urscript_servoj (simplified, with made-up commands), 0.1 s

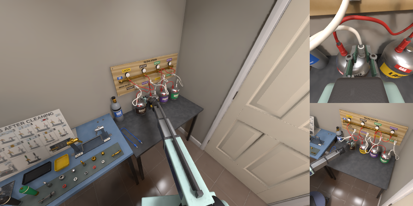R joints -9 85 144 144 59 -28 -63, 964 240 215, 78 53 -32, 56 -83 -1, 22. Torso joints 603. Head -4 38. Camera 41 165 865, 78 -5 -62, -6 -100 0
servoj([-0.1611, 1.4830, 0.144, 0.144, 1.0226, -0.4855, -1.1042])
rq_move(196)
set_torso([0.603])
set_head([-0.0634, 0.6672])

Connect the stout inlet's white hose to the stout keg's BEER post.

servoj([-0.1611, 1.4830, 0.144, 0.144, 1.0218, -0.4860, -1.1038])
rq_move(155)
set_head([-0.0664, 0.6680])
